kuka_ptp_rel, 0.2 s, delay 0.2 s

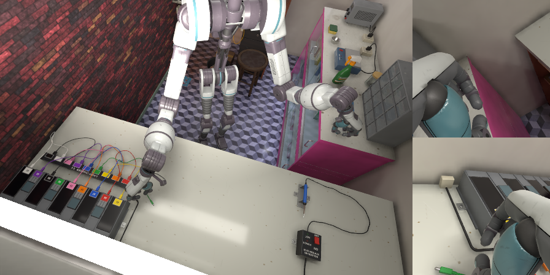R joints 31 21 11 87 -14 -90 57, 692 -591 71, 10 2 -99, 26 -96 1, 6, tips 24 39 133, 26 77 136, 9 54 93. L joints 30 18 9 111 -15 -111 39, 620 483 200, 0 1 -100, -50 -87 -1, 3, tips 24 -41 133, 27 -75 135, 9 -55 93. Torso joints 567. Base. Camera 1003 -386 1102, -48 15 -86, 22 97 5

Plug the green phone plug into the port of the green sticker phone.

R: PTP_REL {A1 -0.53, A2 -0.17, A3 0.16, A4 -0.21, A5 0.48, A6 0.91, A7 -0.18}
R: GRIP(5.4)
L: PTP_REL {A1 0.03, A2 -0.02, A3 -0.08, A4 0.00, A5 -0.06, A6 -0.03, A7 0.02}
L: GRIP(2.6)
